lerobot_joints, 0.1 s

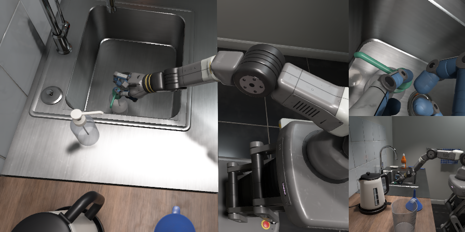R joints 26 81 63 136 24 -48, 625 -222 900, 83 -9 -55, -21 -96 -17, 5, tips 0 1 122, 19 0 91, 0 19 91, -19 0 91. Torso joints 340. Camera 477 227 1681, -6 -43 -90, -99 -6 10
{"j1.pos": 26.0, "j2.pos": 80.7, "j3.pos": 62.6, "j4.pos": 136.1, "j5.pos": 24.1, "j6.pos": -48.3, "grip.pos": 4, "thumb_x.pos": 0.0, "thumb_y.pos": 1.1, "thumb_z.pos": 122.5, "index_x.pos": 19.1, "index_y.pos": 0.0, "index_z.pos": 91.0, "middle_x.pos": 0.0, "middle_y.pos": 19.2, "middle_z.pos": 91.1, "ring_x.pos": -19.4, "ring_y.pos": 0.0, "ring_z.pos": 90.6, "t1.pos": 340.5}

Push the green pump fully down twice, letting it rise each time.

{"j1.pos": 25.9, "j2.pos": 82.1, "j3.pos": 61.2, "j4.pos": 134.5, "j5.pos": 22.7, "j6.pos": -46.6, "grip.pos": 5, "thumb_x.pos": 0.0, "thumb_y.pos": -0.8, "thumb_z.pos": 123.6, "index_x.pos": 18.8, "index_y.pos": 0.0, "index_z.pos": 91.8, "middle_x.pos": 0.0, "middle_y.pos": 18.7, "middle_z.pos": 91.4, "ring_x.pos": -19.6, "ring_y.pos": 0.0, "ring_z.pos": 90.6, "t1.pos": 339.9}
